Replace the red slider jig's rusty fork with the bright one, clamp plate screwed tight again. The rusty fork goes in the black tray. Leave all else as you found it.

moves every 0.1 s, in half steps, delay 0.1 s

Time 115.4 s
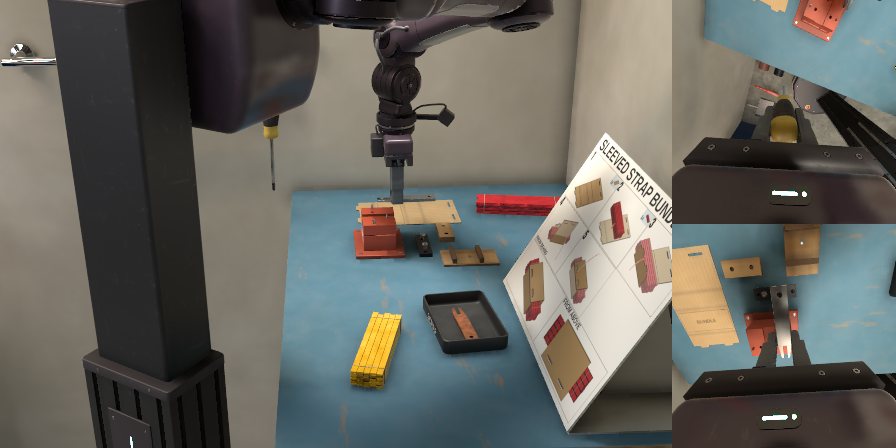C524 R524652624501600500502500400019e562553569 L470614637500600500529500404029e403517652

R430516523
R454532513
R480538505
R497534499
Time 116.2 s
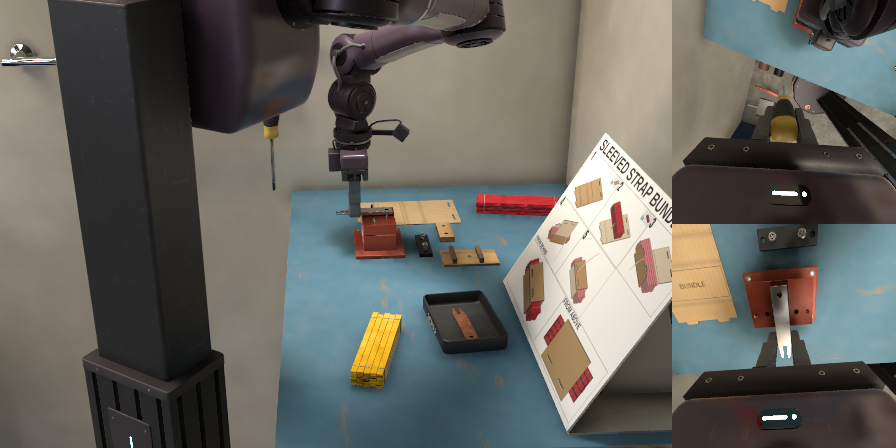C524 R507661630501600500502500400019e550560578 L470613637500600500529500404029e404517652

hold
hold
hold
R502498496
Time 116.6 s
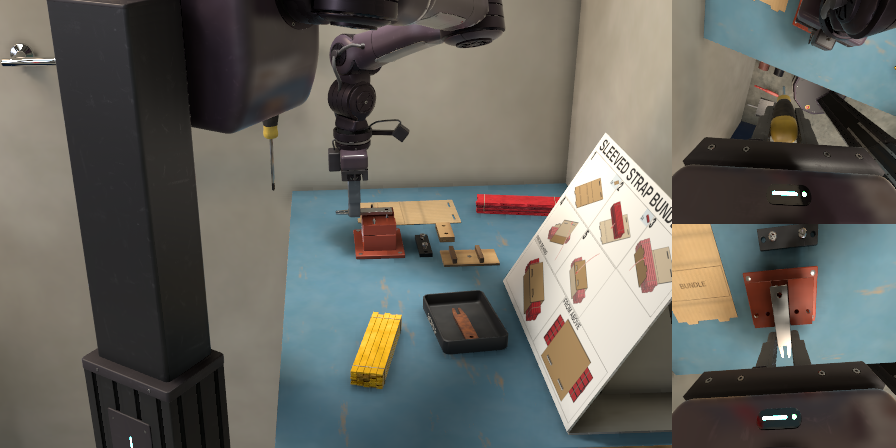C524 R507661630501600500502500400019e550560578 L470614637500600500529500404029e403517652

hold
hold
hold
R501502497505502501500
R502504499513502502500
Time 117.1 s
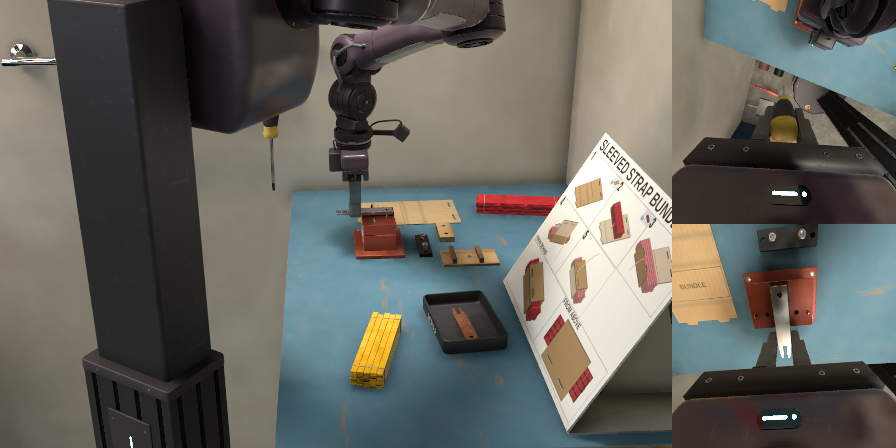C524 R508661630501600500502500400019e550560578 L470614637500600500529500404029e403517652

R503506498513502502500
R501506497510500501500
R500504493507500500500
R501502490
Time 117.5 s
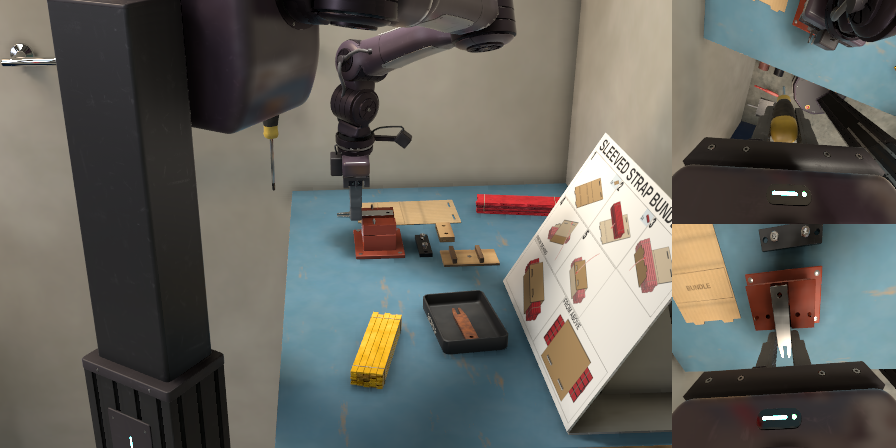C524 R508662630500600508501508400019e553561575 L470613637500600500529500404029e403517652

R500502493493500500500
R501504495486500499500
R500506496486500499500
R501504497490500499500
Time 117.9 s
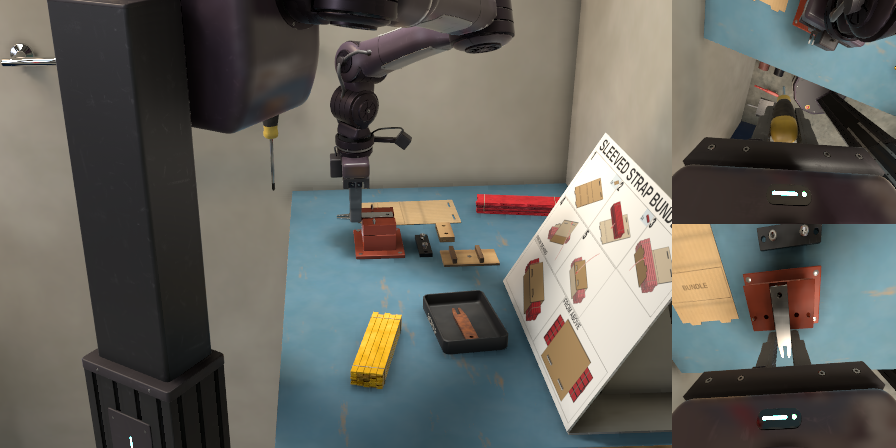C524 R508663630499600505501505400019e552562576 L470614637500600500529500404029e403517652

R501500497496500500500
hold
hold
R501500497500500500519
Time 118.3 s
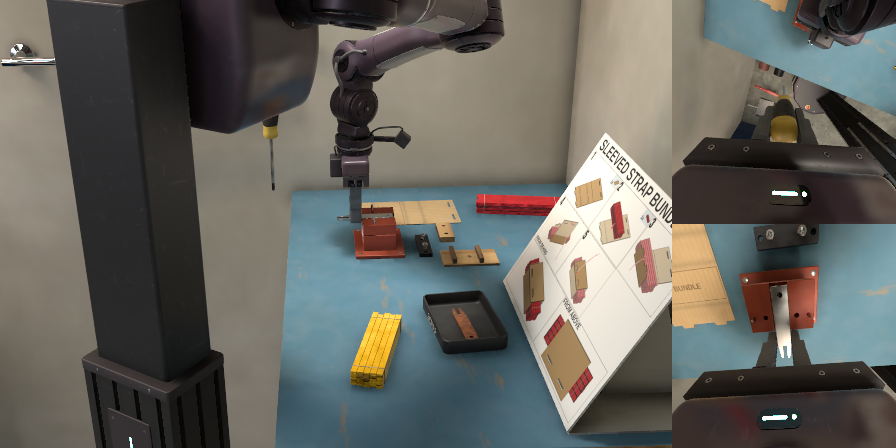C524 R508664630500600500501500400019e549562578 L470613637500600500529500404029e404517652

hold
hold
hold
hold
hold
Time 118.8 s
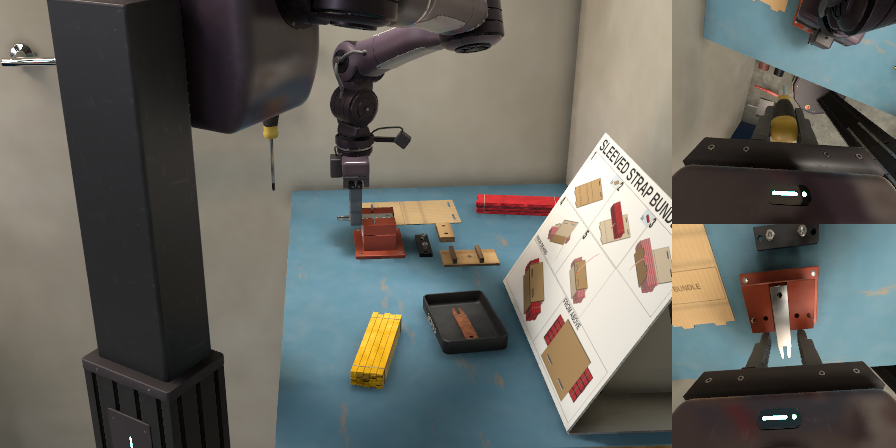C524 R508664630500600500501500400038e549562578 L470614637500600500529500404029e403517652

R501494497
R501476497
R502456496500498500500
R513446495500482500500
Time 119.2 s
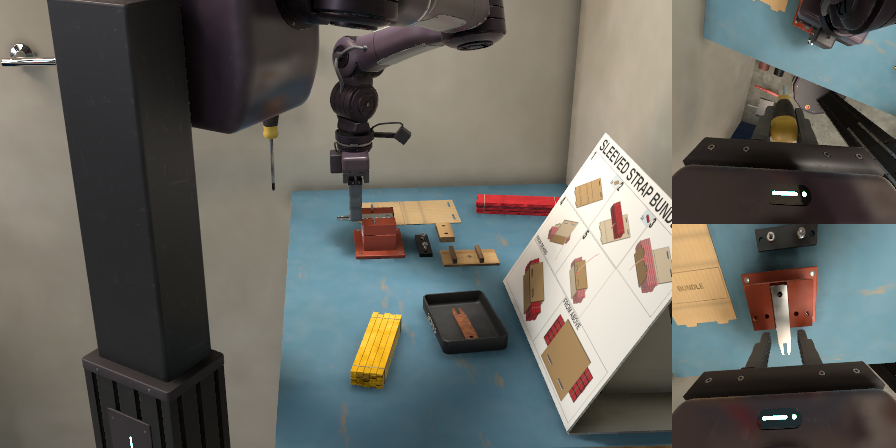C524 R508660630500600500501500400038e550561578 L470614637500600500529500404029e403517652

R526450494500464500500
R541468494500442500500e522456494
R556488492500422500500
R560498492500414500500
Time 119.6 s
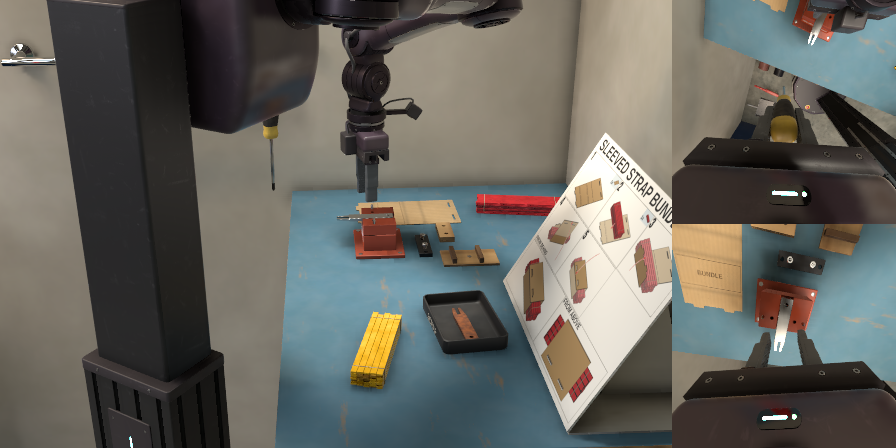C524 R515652629500600500536500407038e555553576 L470614637500600500529500404029e403517652

R559500490500414500500
R559498490502416499500
R559498490502414499500
R559500490500414500500
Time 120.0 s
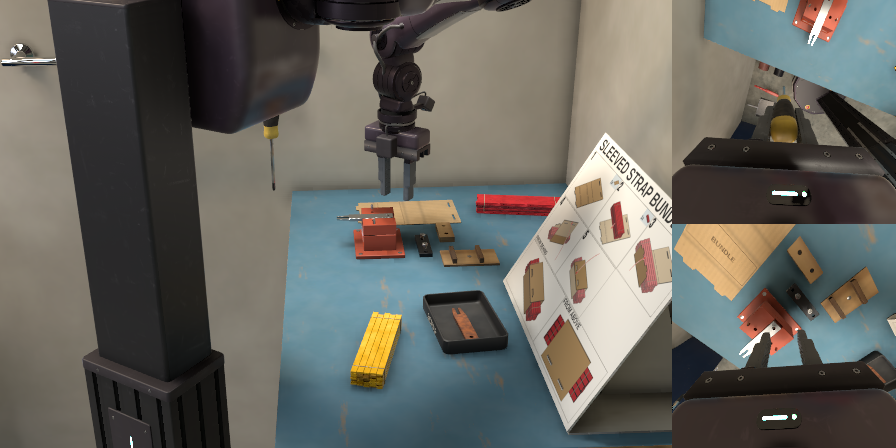C524 R528652628500600500586500448038e560546573 L470614637500600500529500404029e403517652

R556504492500420500500e506470499
R541524494500442500500e496492505 Le507500500
R523546496500466500500
R509550495500484500500
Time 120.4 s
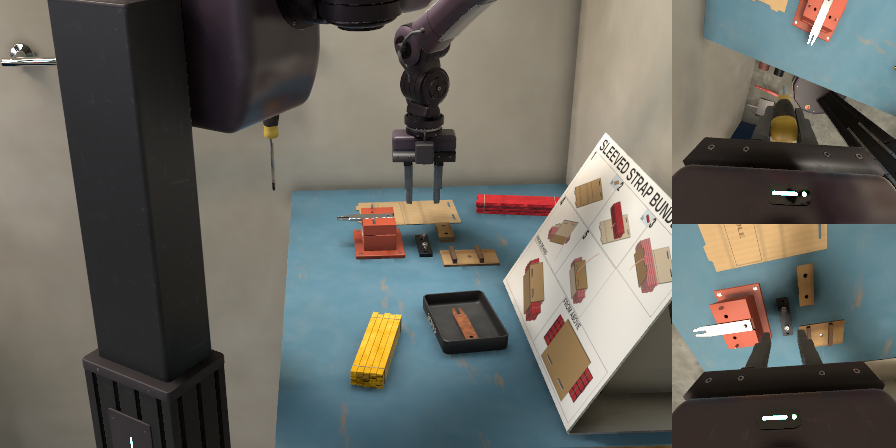C524 R539656627500600500600500497038e562541571 L470613637500600500529500404029e404517652

R502538499
R499520498
R498506497
hold
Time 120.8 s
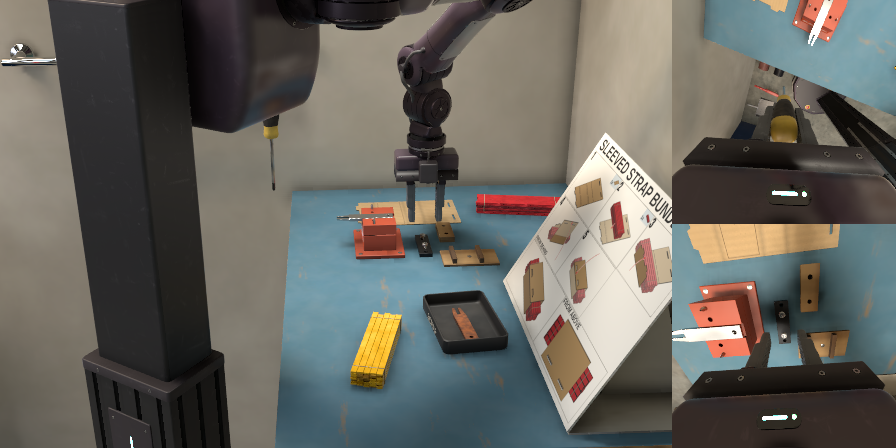C524 R540664627500600500600500502038e560546572 L470614637500600500529500404029e403517652

hold
R501516497
R501536497
R498546497500498500500
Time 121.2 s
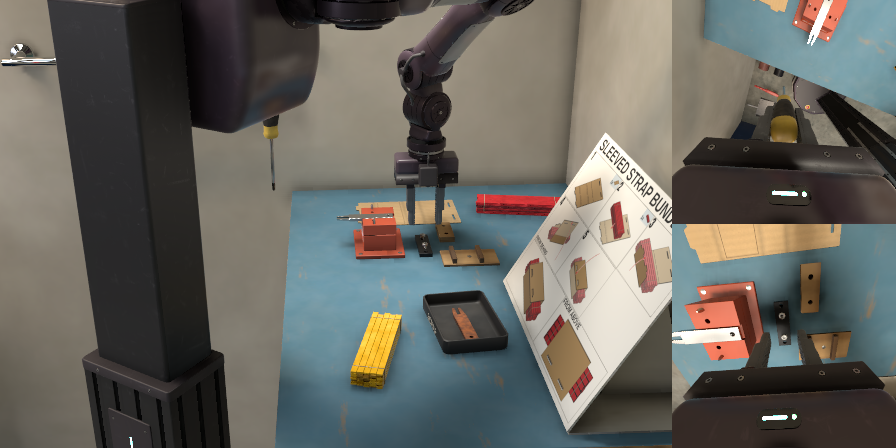C524 R539666626500600500600500501038e560547573 L470613637500600500529500404029e403517652

R499546498
R499538498e488542500
R498528497e492536498
R501516495
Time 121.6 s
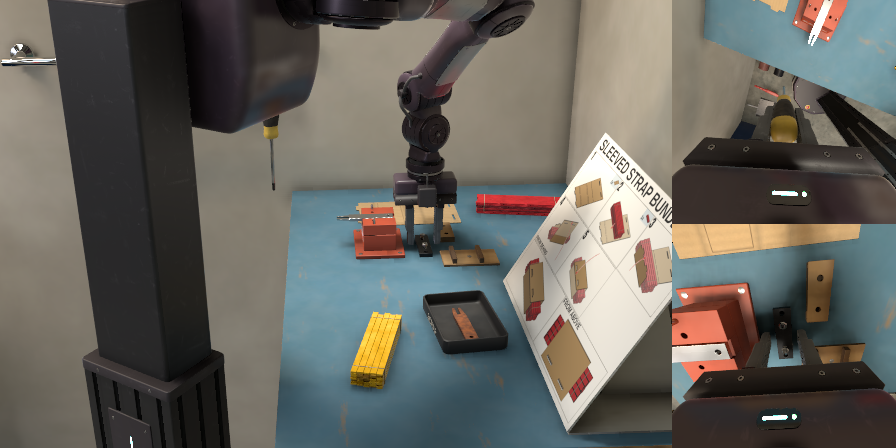C524 R539676627500600500600500502038e557555574 L470614637500600500529500404029e403517652

hold
hold
R499498498502500499462
hold
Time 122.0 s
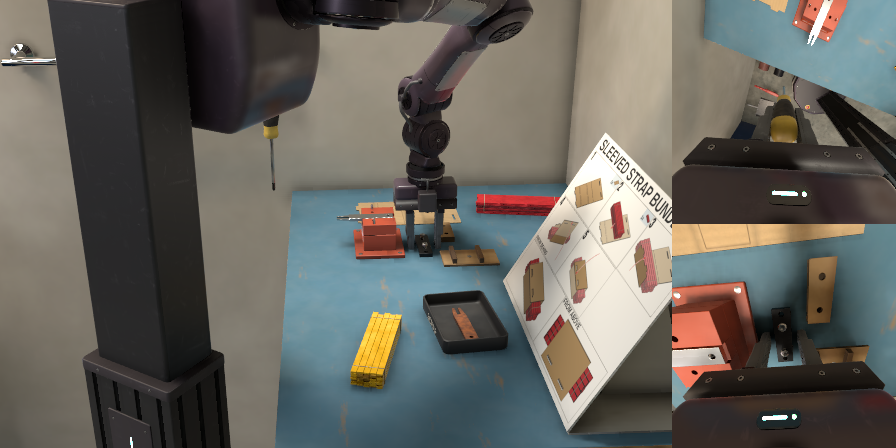C524 R539677626500600500600500502038e557557574 L470613637500600500529500404029e403517652

R501498497500500500500
hold
hold
hold
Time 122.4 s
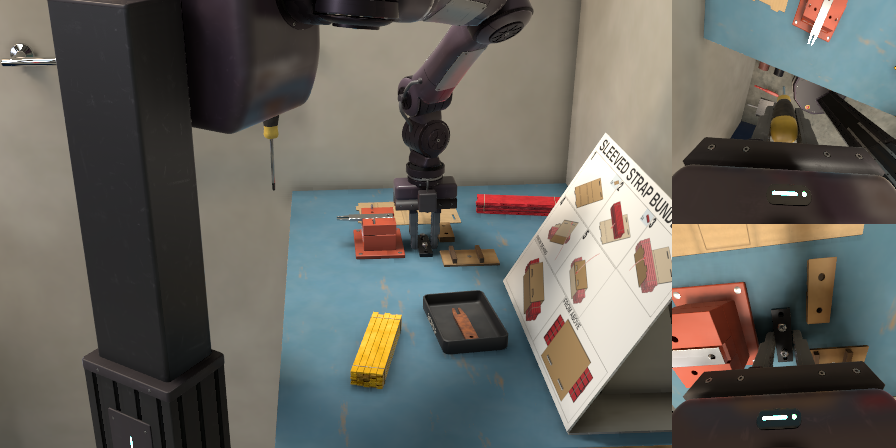C524 R539677627500600500600500502024e557557574 L470613637500600500529500404029e403517652

hold
hold
R498476497
R498452497
R501430497
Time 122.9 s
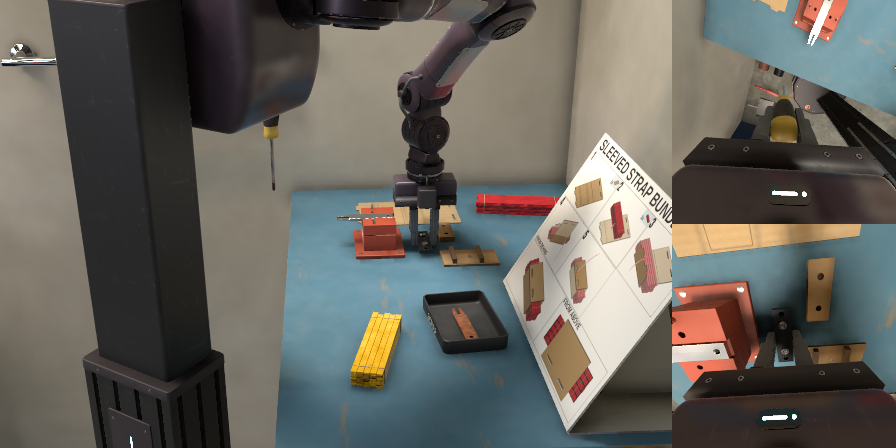C524 R539674627500600500600500502023e558556573 L470614637500600500529500404029e403517652

R496416498
R478414502
R455426503
R430452507
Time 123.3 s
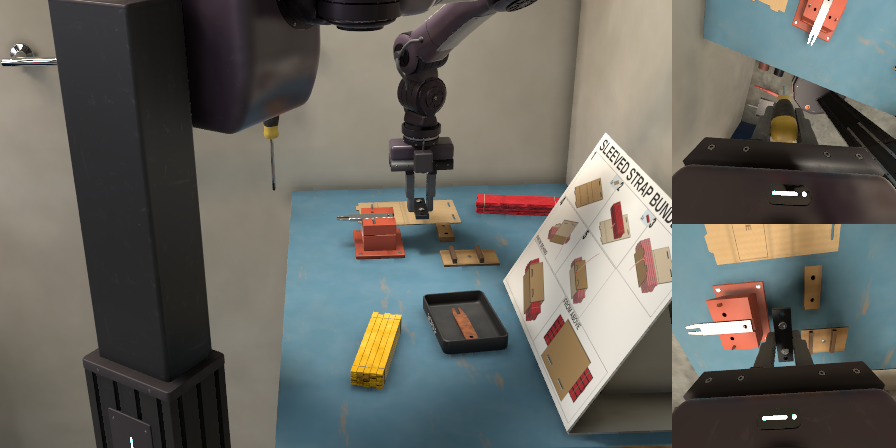C524 R536656627500600501600500502023e562545571 L470613637500600500529500404029e403517652

R413480510
R420502510
R437514507
R464526503
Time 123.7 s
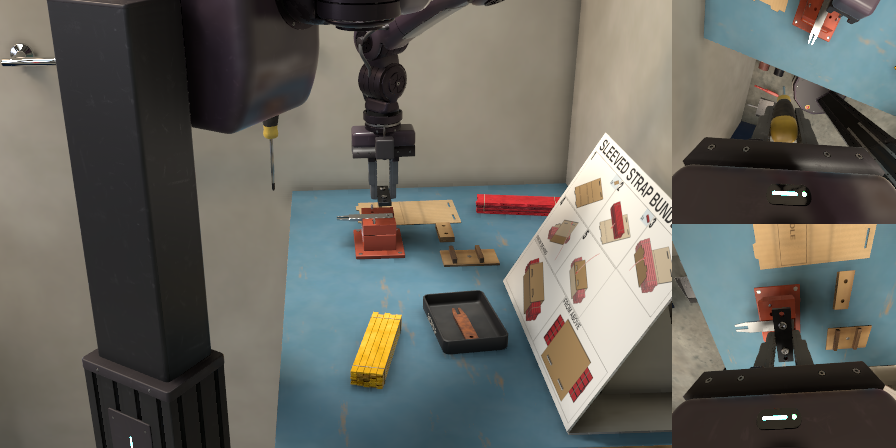C524 R519653630500600500600500502023e556544577 L470614637500600500529500404029e403517652

R489530497
R502518496
hold
hold
